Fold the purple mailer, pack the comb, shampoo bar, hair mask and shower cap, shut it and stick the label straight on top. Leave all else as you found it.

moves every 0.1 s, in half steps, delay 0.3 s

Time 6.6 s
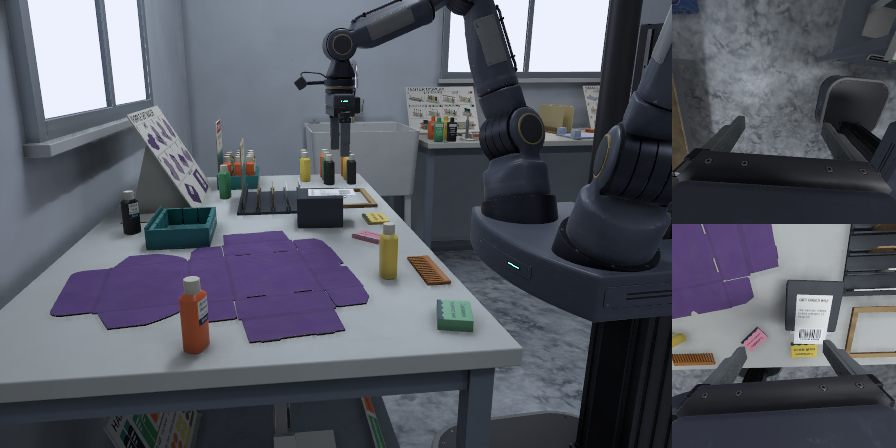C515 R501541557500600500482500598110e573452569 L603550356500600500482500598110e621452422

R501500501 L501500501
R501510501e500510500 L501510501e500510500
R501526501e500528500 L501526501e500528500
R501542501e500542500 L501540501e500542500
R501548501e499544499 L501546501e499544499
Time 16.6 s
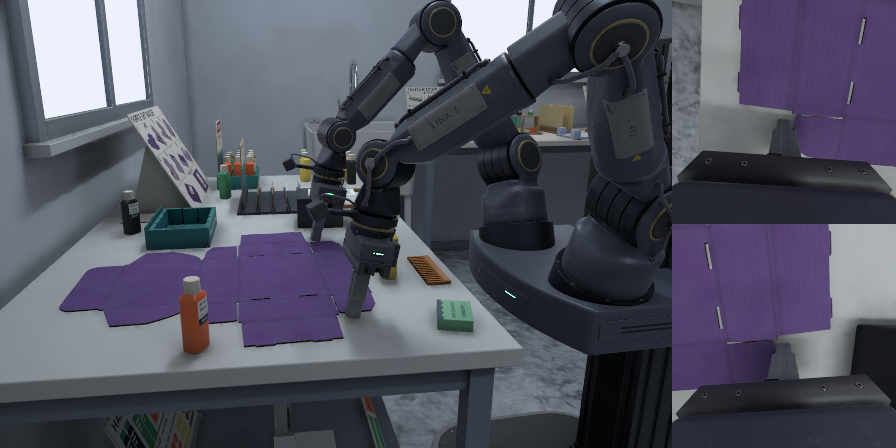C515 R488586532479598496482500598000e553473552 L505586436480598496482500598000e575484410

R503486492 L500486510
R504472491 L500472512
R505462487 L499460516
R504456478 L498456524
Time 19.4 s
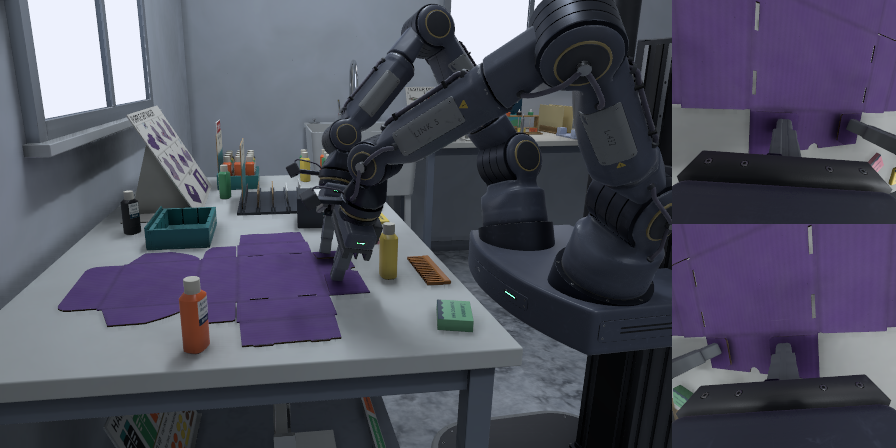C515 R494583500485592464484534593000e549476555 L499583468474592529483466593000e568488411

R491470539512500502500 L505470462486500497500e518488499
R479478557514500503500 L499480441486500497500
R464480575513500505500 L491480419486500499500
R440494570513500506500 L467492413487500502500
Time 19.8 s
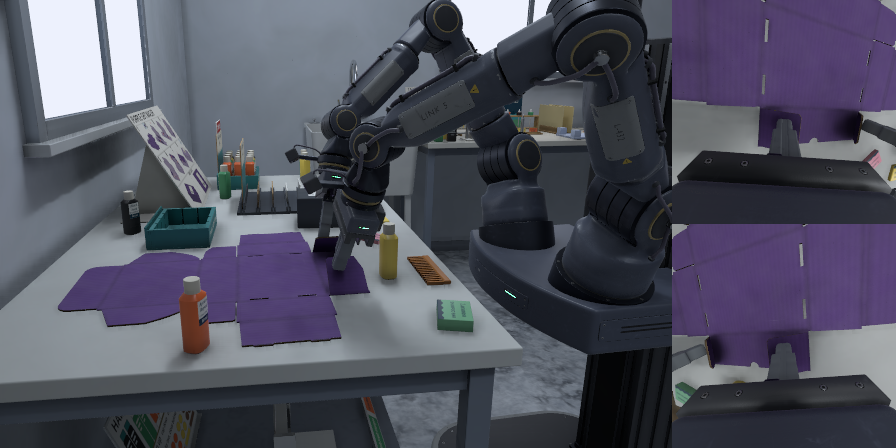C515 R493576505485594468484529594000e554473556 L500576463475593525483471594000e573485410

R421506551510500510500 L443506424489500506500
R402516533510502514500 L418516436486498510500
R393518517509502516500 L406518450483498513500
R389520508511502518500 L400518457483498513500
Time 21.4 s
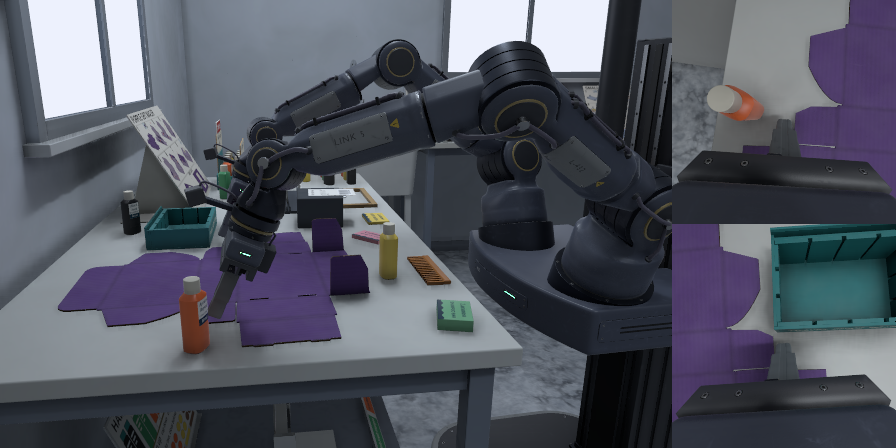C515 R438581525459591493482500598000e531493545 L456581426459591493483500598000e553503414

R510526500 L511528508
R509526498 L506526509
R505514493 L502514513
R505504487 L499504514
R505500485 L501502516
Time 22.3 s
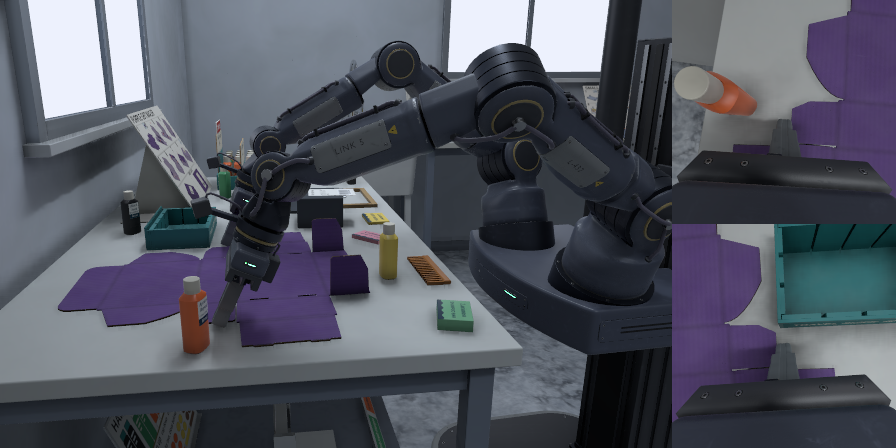C515 R440585523458591493482499598000e531494543 L456585429458591492483501598000e552503416

R504472489 L500472512
R505460485 L499460516
R506456479 L498456524
R504462476 L497462526
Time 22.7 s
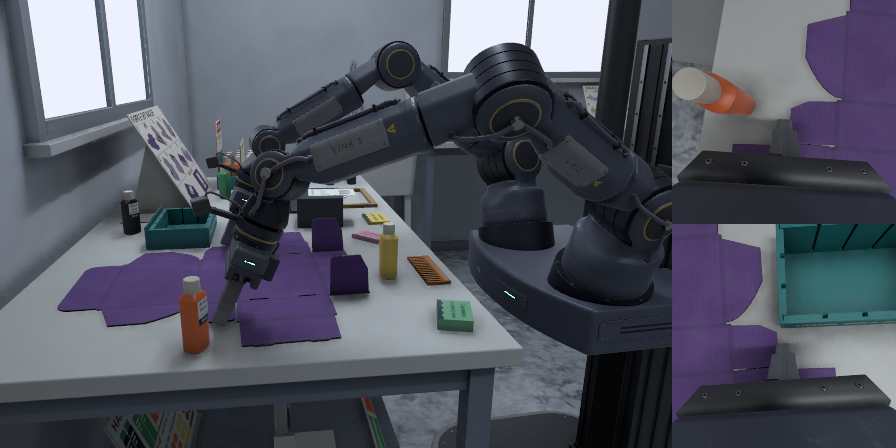C515 R440584523459591494482499598000e531493543 L456585429459591491482501598000e552503416

R502492490 L500492512
R499524508496500501500 L503524494
R498540520492500499500 L505540483508500501500
R499534518488500498500 L505534485514500503500
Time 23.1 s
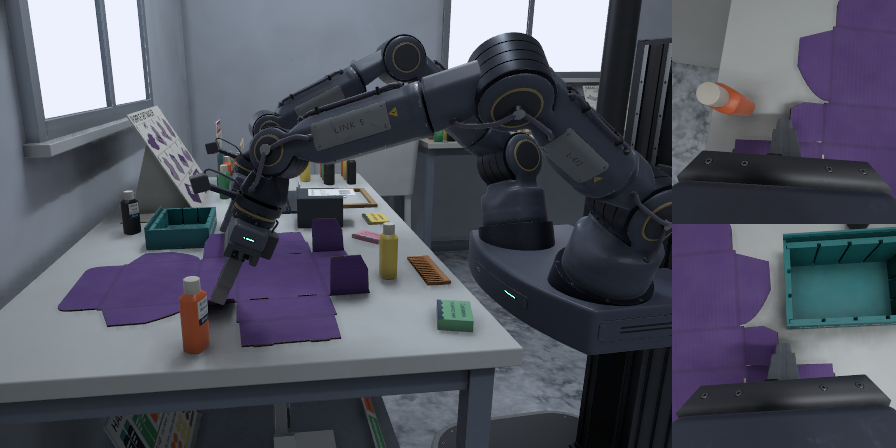C515 R440577521459591494482499598000e534490543 L456577431459591491482501598000e553500418

R501520506486500497500 L503520494516500503500
R504506491482500497500 L501506508516500503500e503522472
R506480477474500495500 L498480524524500504500e507516471
R508458469468500496500 L496458534533500506500
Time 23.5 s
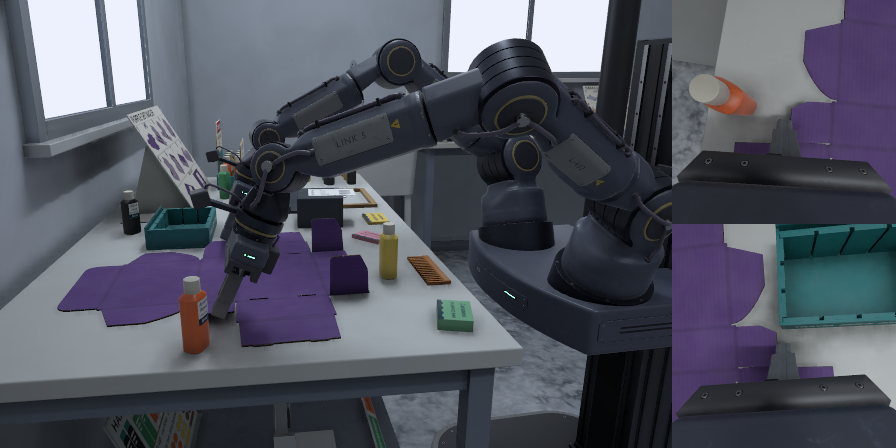C515 R439582523459591491482502598000e531493546 L456582429458591494482498598000e553503414

R511448453466500496500 L495448550535502509500
R513456441471498495500 L493458562529502505500
R515472432481498494500 L491472572518502501500
R513478431 L489478569508500501500
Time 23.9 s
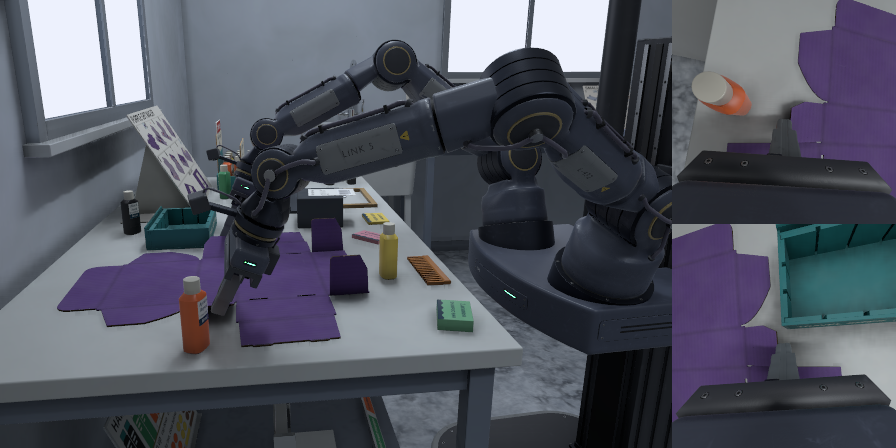C515 R440581521461589477483517597000e531493554 L456581430456589507482483597000e556505408

R515494428 L489492571
R515512432 L489510569
R513532439 L490530563
R511540453 L493540550
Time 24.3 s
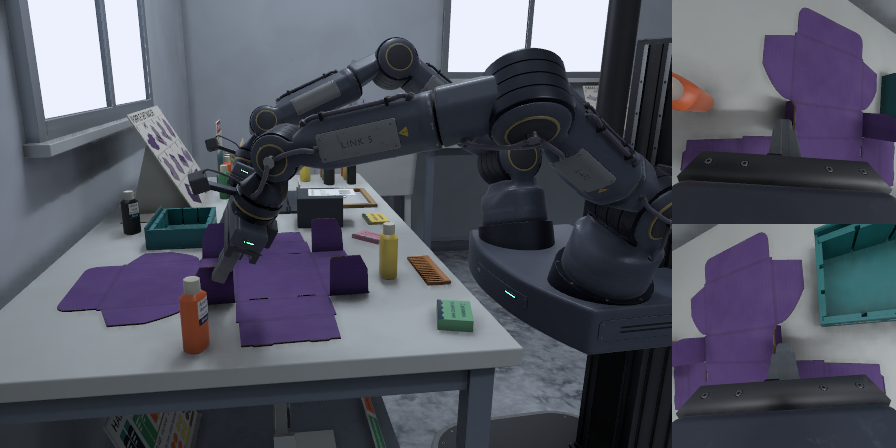C515 R442573507464585462484534593000e532492554 L454573444453585523484466593000e555505409

R508540467 L496540532
R505530483 L499530518
R503514492 L503516507
R502500500 L504500501
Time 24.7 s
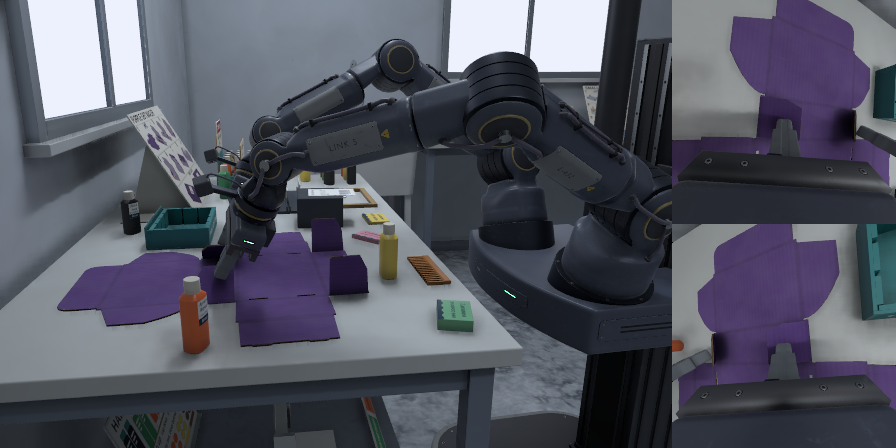C515 R444577496464585462484534593000e530494546 L452577456453585523483466592000e549506417

R499474514504500501500 L505474487496500499500
R496452530508500501500 L507452471492500499500e511486494
R495452536511500504500 L509452465488500498500
R496466544514500503500 L510466459486500497500
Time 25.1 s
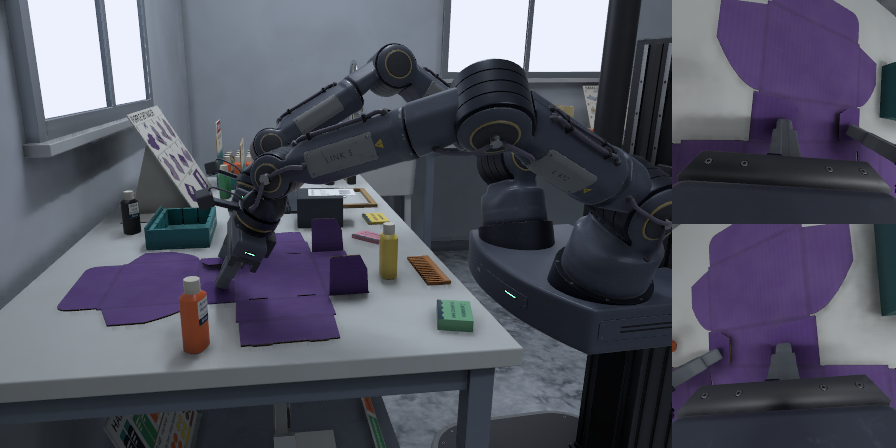C515 R445582492464585462484534593000e529496545 L451582459453585523484466592000e548508418

R501476561514500503500 L521476443484500497500
R507482585514500501500 L535482423487500495500
R520498601513500496500 L553496412489500492500
R529516605514498490500 L565514412490502488500
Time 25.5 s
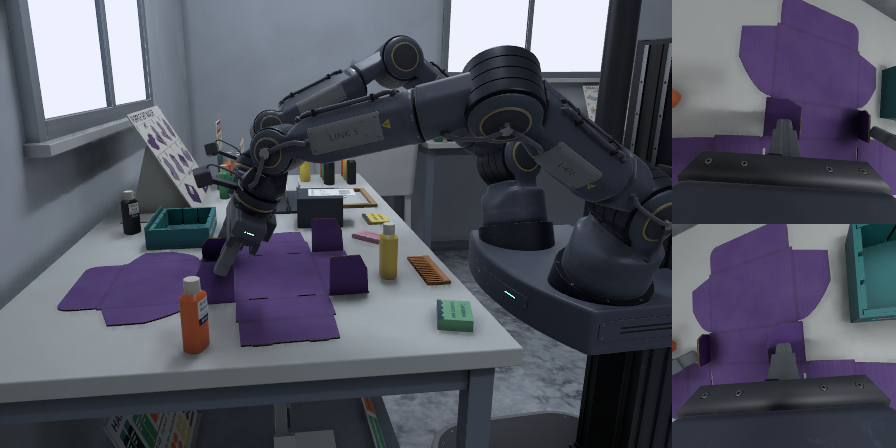C515 R444574499463587469483527595000e533491545 L452574452454587517483473595000e551503417

R539528609517498487500 L576530410489502482500
R545534606519498483500 L579534415488502475500e529498467
R549536609522498482500 L581536415487502473500e524500470
R546534604522498482500 L578536421486502475500e521500475
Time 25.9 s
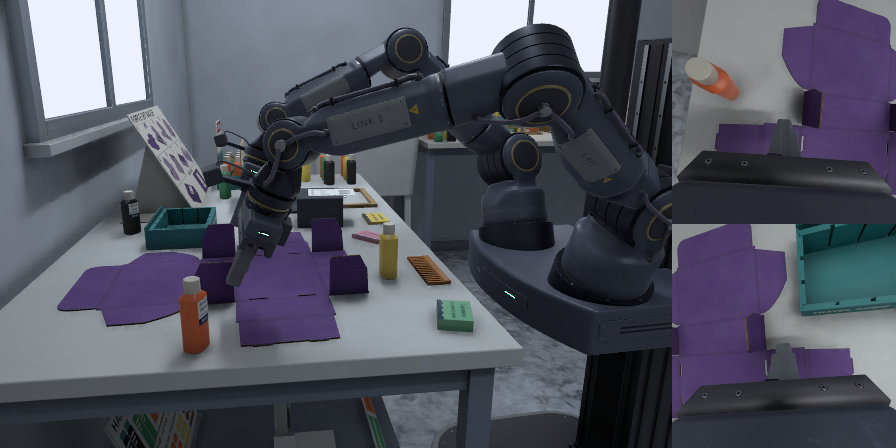C515 R447574519465591477483518597000e536487553 L463574435459591509483483597000e559498410

R537528584517498485500 L565528435488502479500e517500483
R529520562512500488500 L548520452491502484500
R516510534507500493500 L527510475
R506502511 L512502492
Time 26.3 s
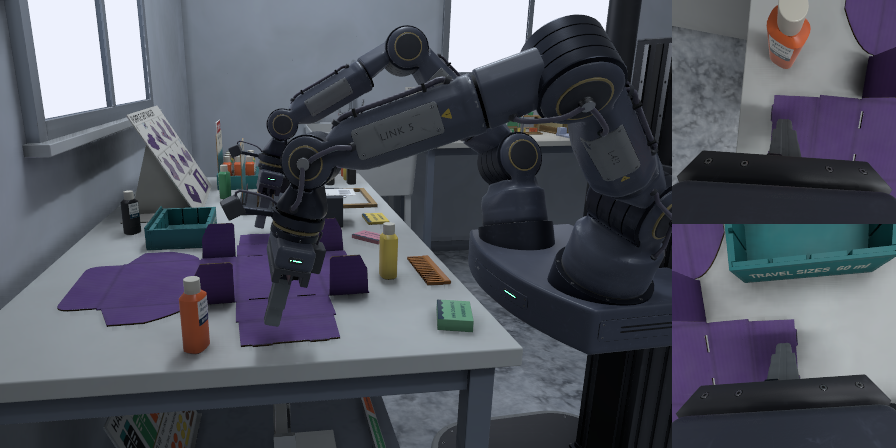C515 R457581542477597491483505598000e538486559 L479581417476597501482495598000e566497403

hold
hold
hold
hold
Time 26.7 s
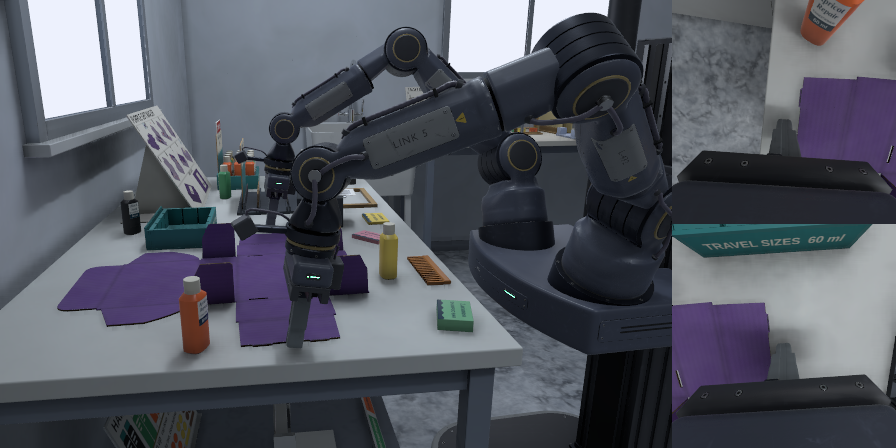C515 R460584550483598497482500598000e538486560 L485584410483598497483500599000e568497402

L500498502
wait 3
R505508497 L501508506
R508514491 L499514514
R509510485 L499512518
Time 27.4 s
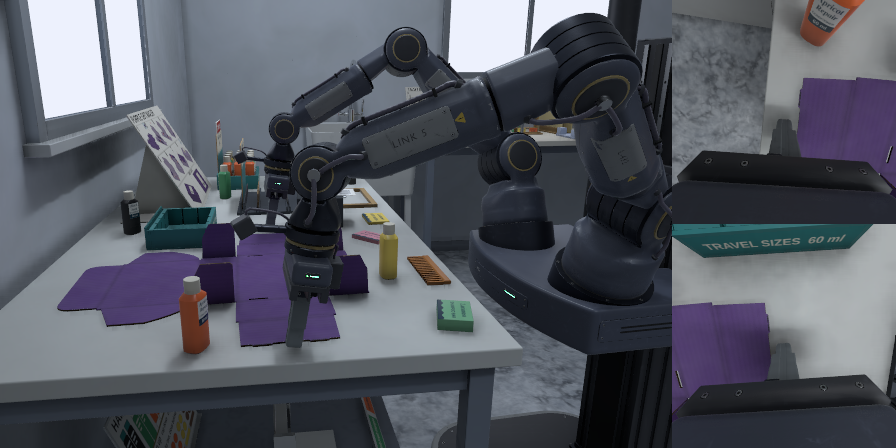C515 R460584550483598497482500598000e538486560 L485584410483598497483500599000e568497402

R505502483 L499502518
R505502485 L499502516
R504500491 L500500510
R503496494 L501496504
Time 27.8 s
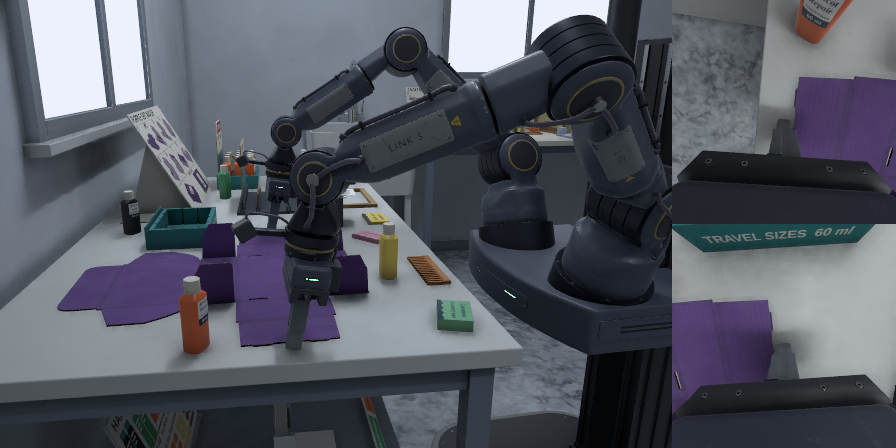C515 R461586548483598497483500598000e537486559 L485586412483598497483500599000e566497402

R503490494 L501490504
R503478492 L501478506
R502464490 L500464510
R503454482 L498454520
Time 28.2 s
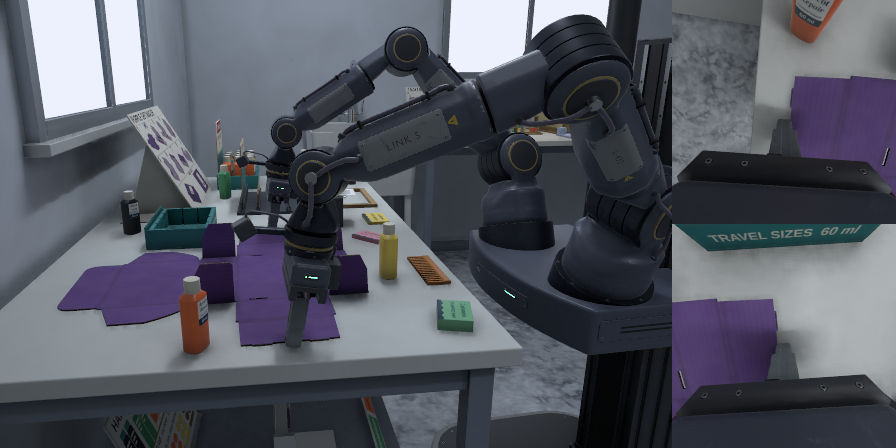C515 R461586547483598497483500598000e537486558 L485586414483598497483500598000e566497403

R504456478 L498454524
R504490491498500500500 L500490512
R501528506 L501530492
R499546516 L503546484
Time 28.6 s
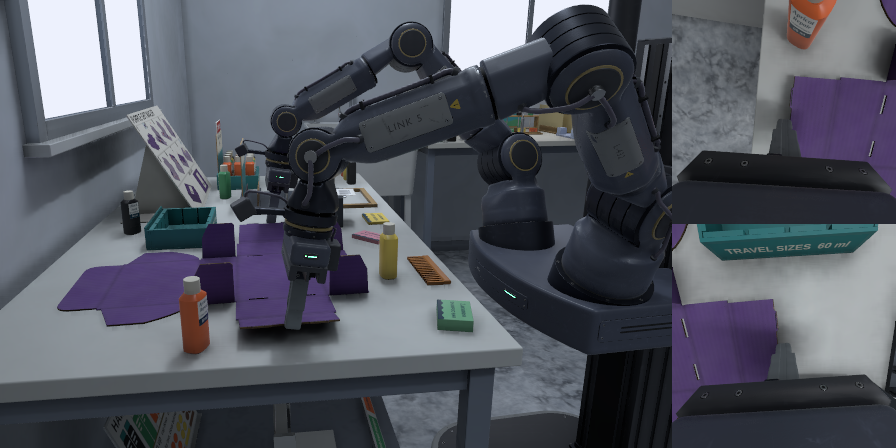C515 R462580546483598498483499599000e540484558 L485580414483598496483501598000e567494405

R497540514 L505540487
R501524504 L503522496
R503508492 L501508508
R504480489 L499480514
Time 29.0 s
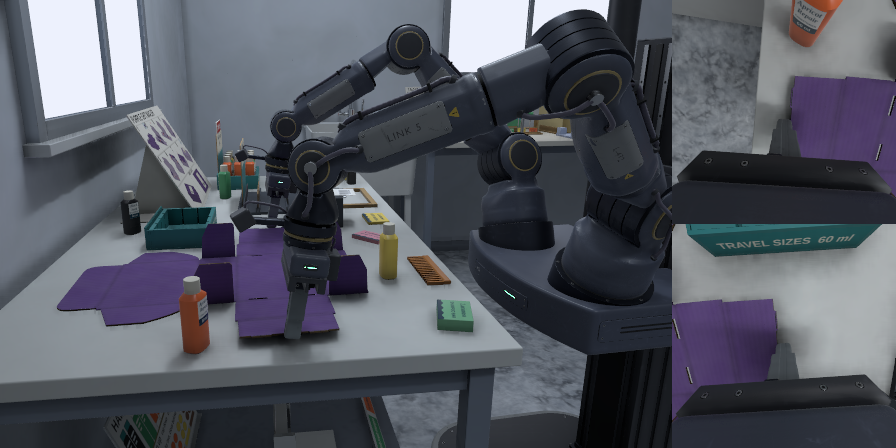C515 R461583547483598497483500598000e539485558 L484583414483598497483500599000e567496404

R505456487 L499456514
R506438477 L497438526e506484509
R509434465 L495432536e506484513
R509432451494500499500 L493434550506500501500
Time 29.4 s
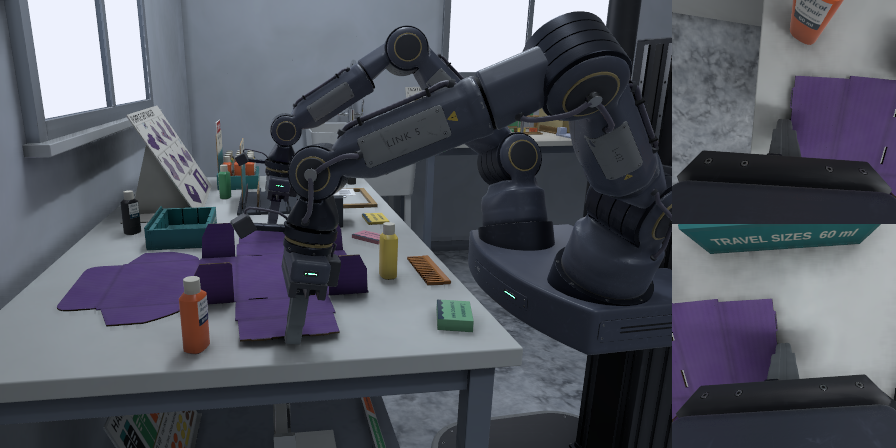C515 R461585547483598497483500599000e538485558 L485585414483598496483501598000e566496404

R511436439490500498500 L491434561510500502500
R513444431488500498500 L489442569512500502500
R513452431486500497500 L489452569514502503500
R503488486484500497500 L499488516516500503500
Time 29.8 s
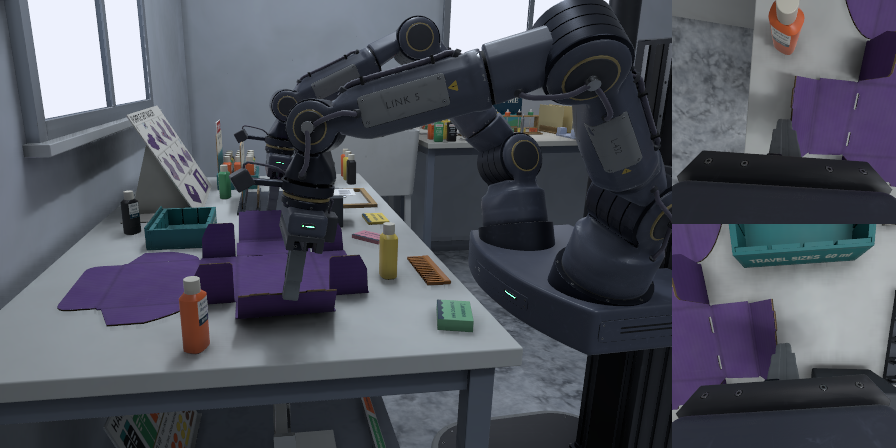C515 R463570540483598496483501599000e543481557 L483570421483598498482499598000e568492407

R494524544482500499500 L510526455516500503500
R488554573480500498500 L513554427520500504500
R489562569474500495500 L515564432526500505500
R491562559472500495500 L513560443529500505500e519556432
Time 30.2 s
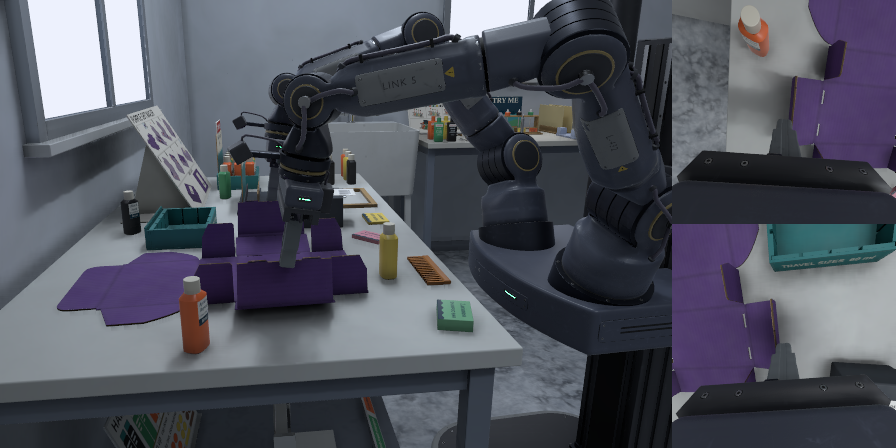C515 R464564533485598486483511598000e545479556 L482564428481598508483489598000e568490409

R495550550472500495500 L511548453528500505500
R499526528482500499500 L507526471516500503500
L504510489
R500498500
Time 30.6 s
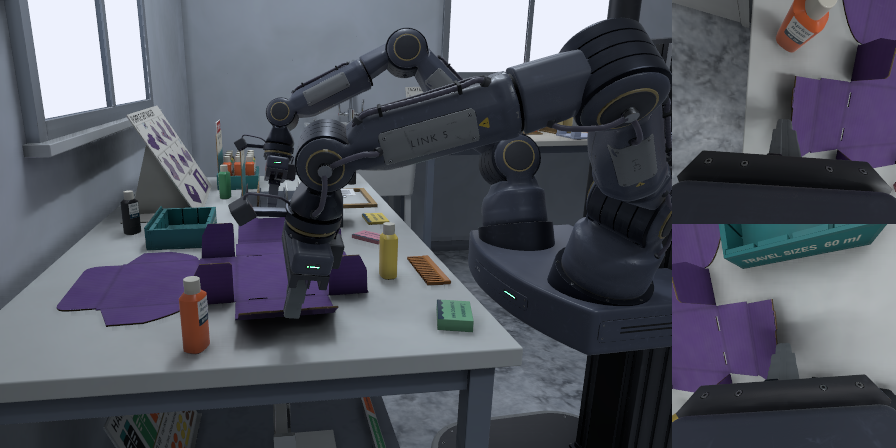C515 R461577546488594469484529594000e540486569 L484577415478594526484471594000e572499396

hold
hold
hold
R504510489492500499500 L499510516508500501500
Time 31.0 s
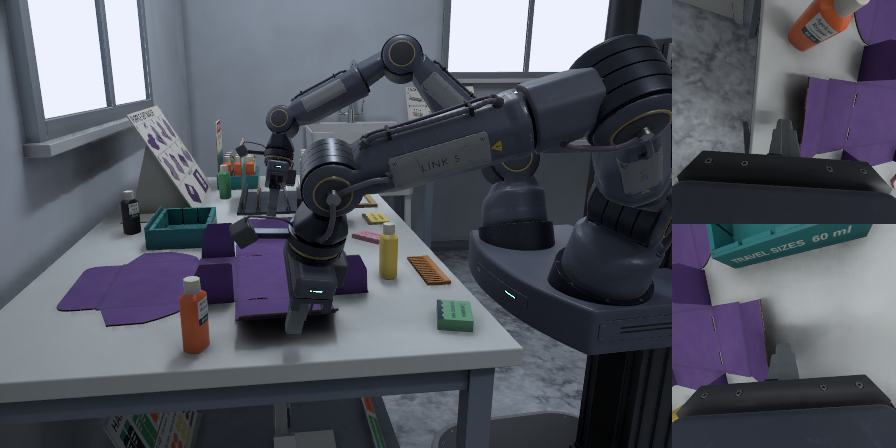C515 R461579549488592463484534592000e538489573 L485579412477593530484466593000e574503392

R505518474486498497500e486516501 L498518530516500503500
R506514469486498497500 L497514536516500503500
R509500465488500498500 L495500536512498502500
R508482467492500499500 L495482536508498501500
R509468463494500499500 L495468538506500503500
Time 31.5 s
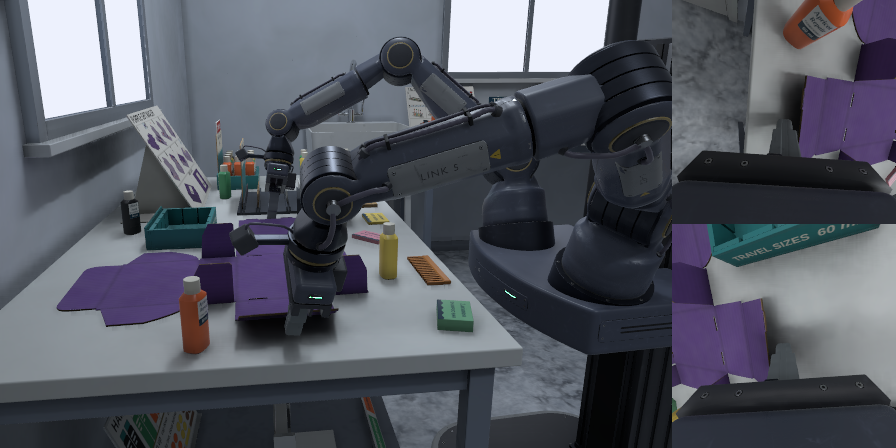C515 R461581546490591459484539591000e537491574 L484581415477591535484461591000e573505391

R510462457 L494462542
R511462453 L494460546
R511458449502500500500 L494458554498500500500
R510456445504500501500 L493458558496500499500
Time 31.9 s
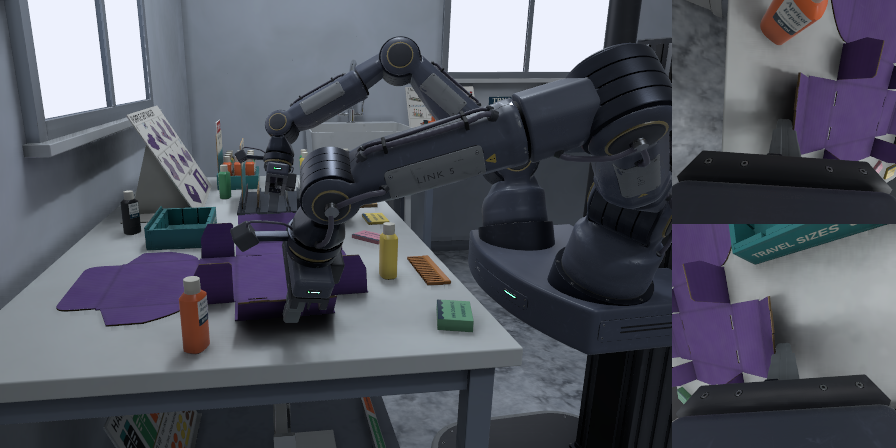C515 R462579539491588453484545588000e537490573 L483579422475588541484455588000e573504391

R512458437510500502500 L490458565490502498500
R514460434514500503500 L490458567484500497500
R516462426514500503500 L488460575486500497500
R516468424512500502500 L487470579490500498500e469488545
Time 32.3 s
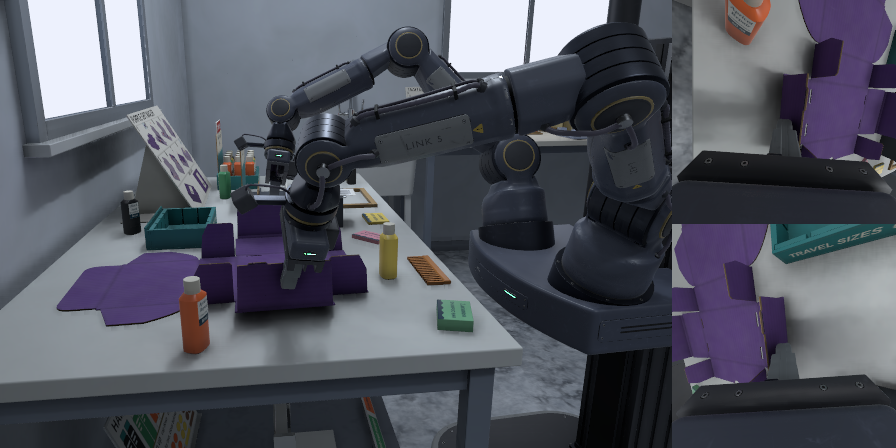C515 R464570529491589455484544589000e540485568 L482570433475588539484456588000e571499397

R515482417 L487482583494500499500e466498540
R515494417 L487492583
R512506437496500499500 L490506565504500501500
R510508459492500501500 L494510542508500501500
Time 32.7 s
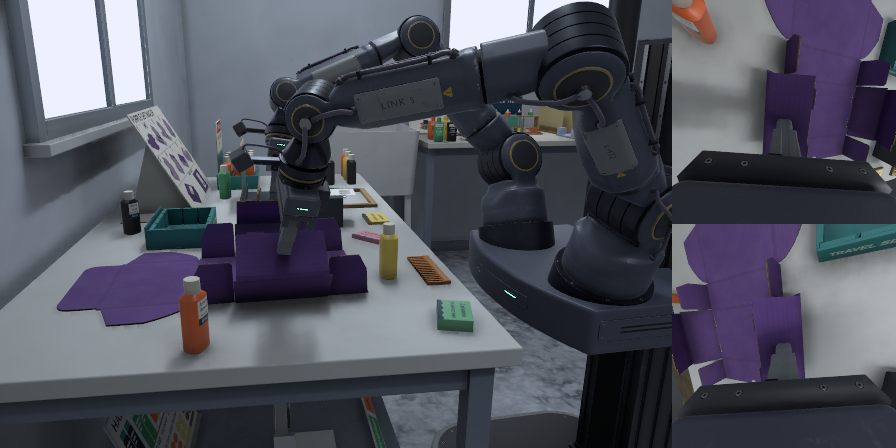C515 R467562514489592463484535592000e543480558 L479563448477592531484465592000e566493407

R503496492498500502500 L501494504502500500500
R498476522504500501500 L507468473492504501500
R494452542508500501500 L514442448477518502500
R493440548508500501500 L523430439465536504500
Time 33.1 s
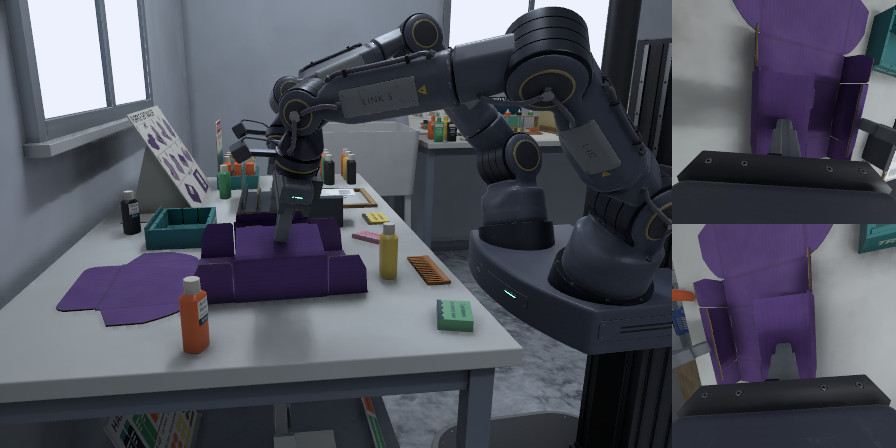C515 R470563500489592462484536592000e543480552 L476563461477592532483464592000e561494412

R496442530 L551440457456560508500
R502462502498500500500 L583462481451582513500
R509498461492500501500 L609482502452596516500e579452488
R515532428488500500500 L621498514455600512500
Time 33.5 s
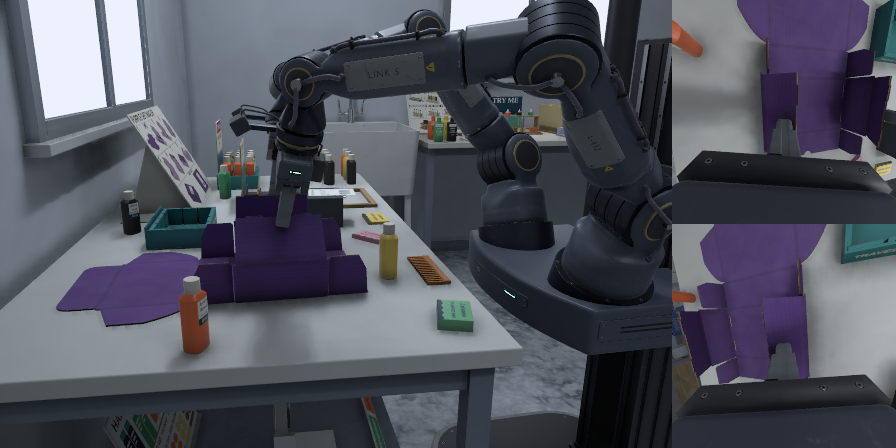C515 R468554507488593466484532593000e546478554 L479553452479595521497478597000e565490413

R519552408486500499500 L614520521459596511500
R518558402484502499500 L597540526464590510500
R518556404486502501500 L560566525470572509500
R520554404486500501500 L536586527474560507500
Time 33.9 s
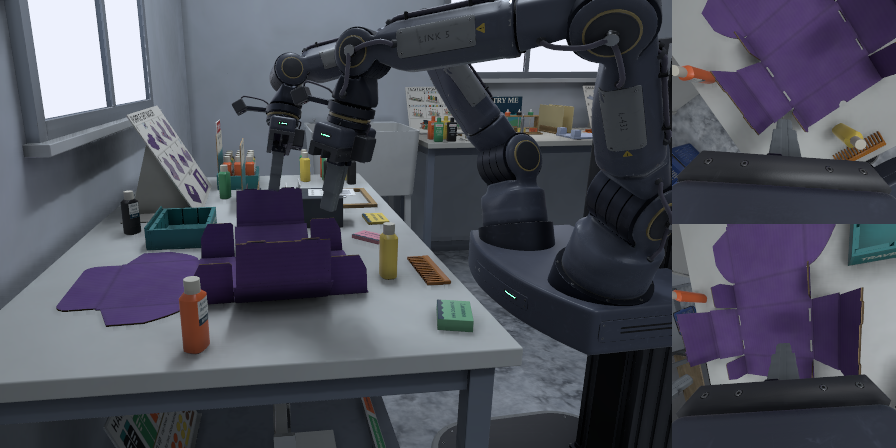C515 R469552503488592463483535592000e546478553 L496548451477597504550508586000e581479412

R517544422486500499500 L520584524481546505500
R510530447490502500500 L513558519487532504500e466518496
R507514473 L508530512494516501500
R506504491
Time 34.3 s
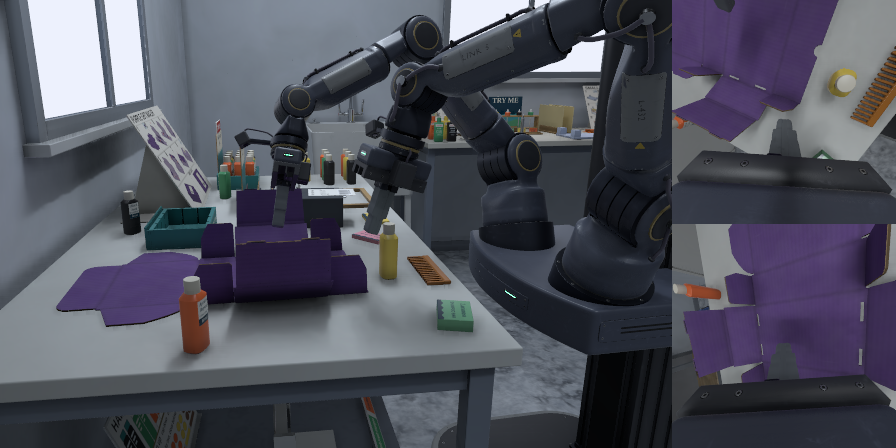C515 R473565479489587452484546587000e541483546 L514562457468595495589532532000e587476412

R502498500 L502500500500500500500
hold
hold
hold
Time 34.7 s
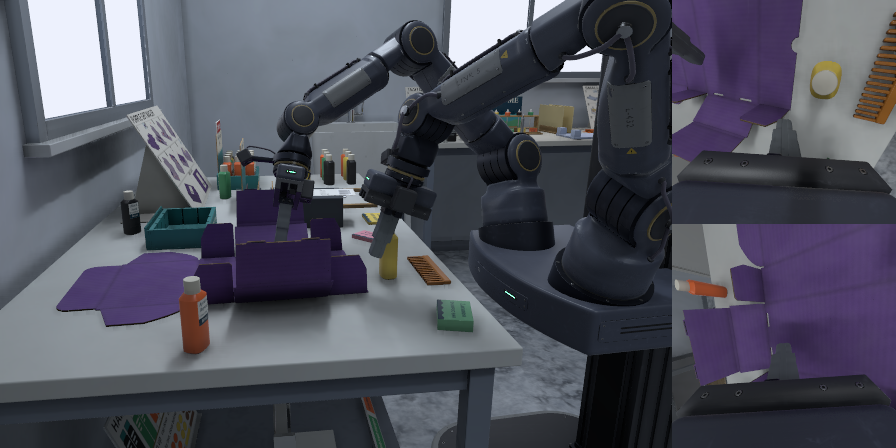C515 R475570472488585449485550586000e539485544 L515570459467594494593534516000e582479412

R501532484 L498498498
R502566468 L494500497
R504574470 L491504496
R505554487 L492506499
R504538499 L492506501
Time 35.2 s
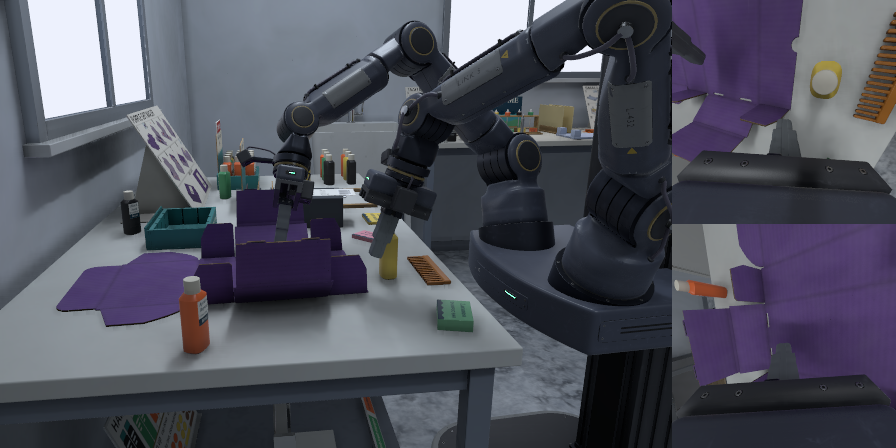C515 R475570472488585448485550585000e538486543 L515570459466594494593534516000e582479412

R502526500 L488506500
L480496496
R502514502 L474484495
L469480494
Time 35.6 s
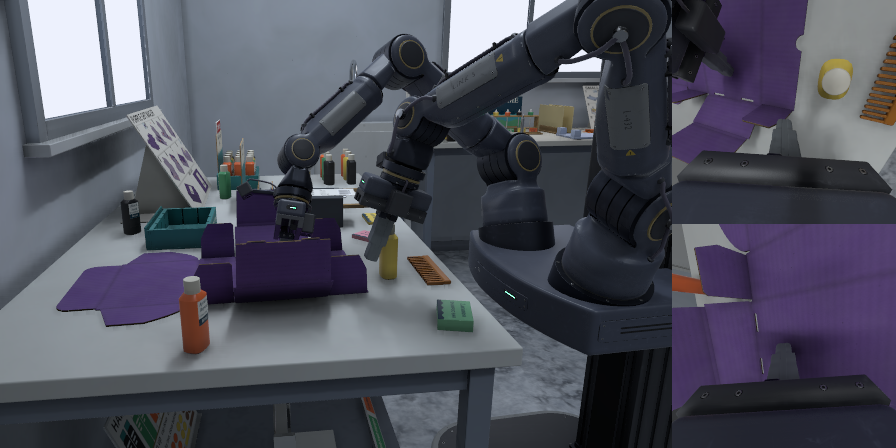C515 R475584467488585448485550585000e533492539 L513571458467594494593534516000e580480412

L464482495
L460486495
L460490495
L460494495
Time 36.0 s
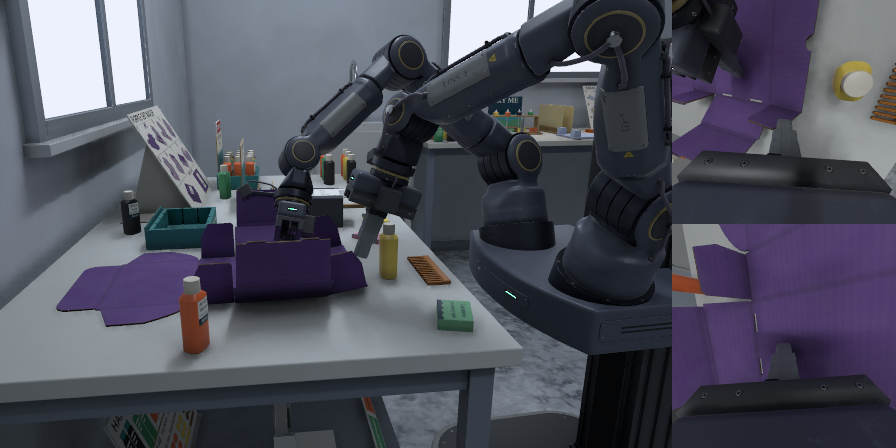C515 R475585467488584448485550585000e532492539 L508569458467594494593534516000e578481411

L461496493
L461500493
L461502493
L463506493
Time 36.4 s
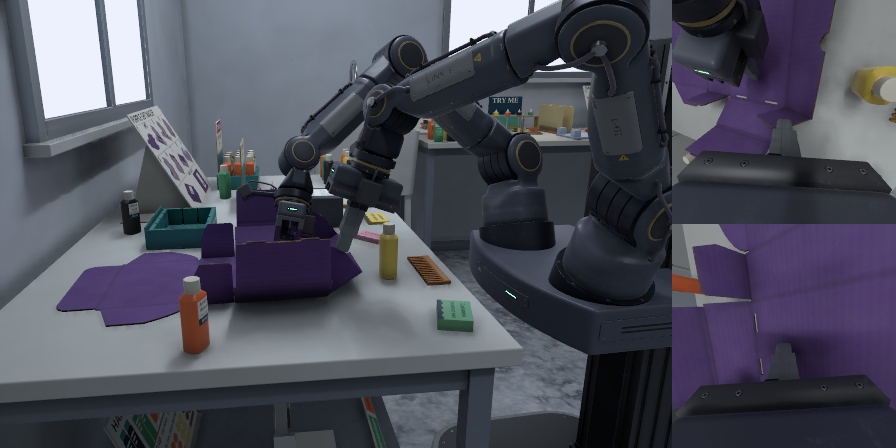C515 R475585467488584448485550585000e532492539 L501566457467594494593534516000e574483412

L463508493
L464514495
L466518496
L469522494e472526497
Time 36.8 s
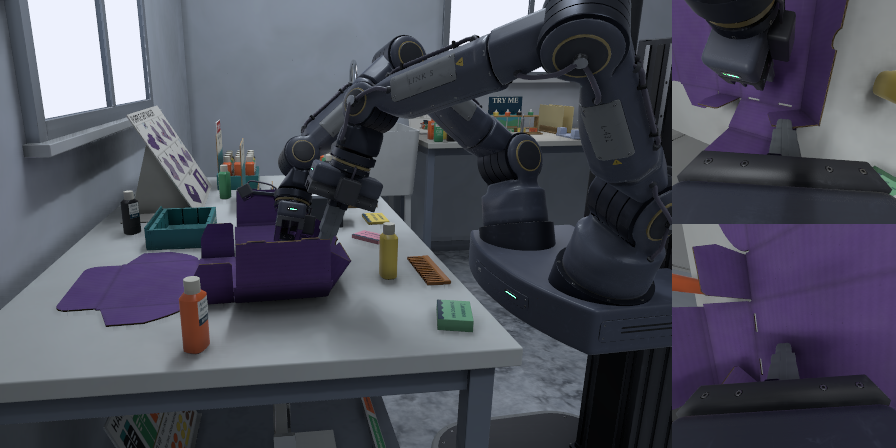C515 R475585467488584448485550585000e532492539 L493566455467594494593534516000e570486412

L472522495
L484518497
L496510499
L502494500
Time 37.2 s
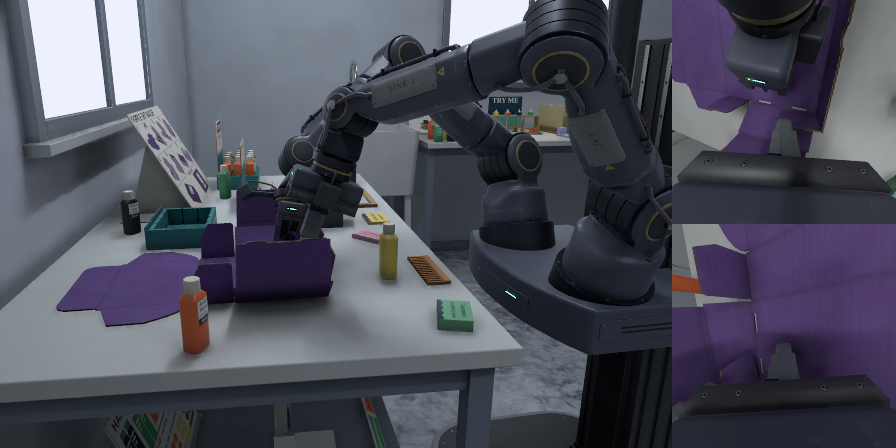C515 R475585467488584448485550585000e532492539 L485568454466594494593534516000e565490413

L498480500
L478466496500500502500
L455464492499500506500
L427476487499500508500
